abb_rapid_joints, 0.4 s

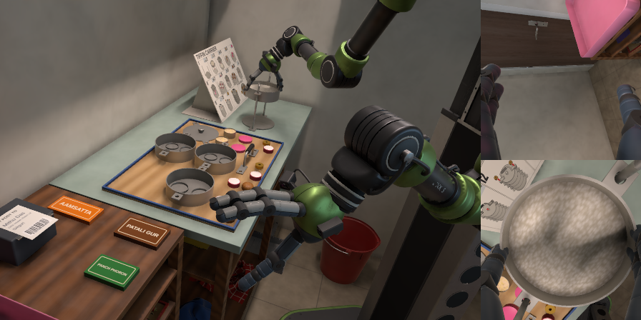R joints 83 23 77 42 -87 84, 232 -786 163, 7 -26 -96, -98 -18 -2, 126, tips 0 -71 146, 12 81 143, -12 81 142. L joints 11 -6 129 0 -92 0, 565 316 324, 92 19 -34, -33 -6 -94, 126, tips 0 75 145, 12 -74 147, -12 -74 147. Torso joints 749. Base. Camera 672 670 663, -22 -84 -49, -97 19 12
T_ROB_R: MoveAbsJ [82.7,22.7,76.8,42.0,-87.3,84.0], vmax, fine, tool0;
T_ROB_R: g_MoveTo 126.1;
T_ROB_R: Set_thumb [0.0,-70.6,146.3];
T_ROB_R: Set_index [11.5,81.4,142.6];
T_ROB_R: Set_middle [-11.5,81.4,142.2];
T_ROB_L: MoveAbsJ [11.4,-6.1,128.6,0.0,-92.2,-0.2], vmax, fine, tool0;
T_ROB_L: g_MoveTo 126.1;
T_ROB_L: Set_thumb [0.0,75.2,145.4];
T_ROB_L: Set_index [11.5,-74.1,146.5];
T_ROB_L: Set_middle [-11.5,-74.1,146.5];
Set_torso [748.6];
Set_base [0.0,0.0,0.0];

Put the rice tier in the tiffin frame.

T_ROB_R: MoveAbsJ [82.8,23.1,64.1,43.0,-78.2,75.6], vmax, fine, tool0;
T_ROB_R: g_MoveTo 119.8;
T_ROB_R: Set_thumb [0.0,-28.7,151.1];
T_ROB_R: Set_index [11.5,50.9,151.8];
T_ROB_R: Set_middle [-11.5,53.2,151.1];
T_ROB_L: MoveAbsJ [11.5,-6.1,128.6,0.0,-92.1,-0.2], vmax, fine, tool0;
Set_base [-0.1,-0.1,0.0];
